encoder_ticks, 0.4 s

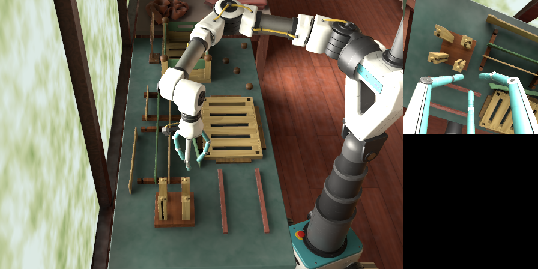R joints 99 37 -107 82 -82 78 -17, 582 -145 160, 0 1 -100, -49 -87 -1, 45, tips 0 -28 199, 26 15 199, -26 15 199. Torso joints 413. Base. Camera 949 829 1328, -27 -65 -71, -93 36 2
3173,2467,826,2983,1120,2939,1853,45,0,-28,199,26,15,199,-26,15,199,413,0,0,2048

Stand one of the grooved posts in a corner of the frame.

3131,2254,852,2637,1156,2977,1775,47,0,-30,200,26,15,200,-26,15,200,413,0,0,2048
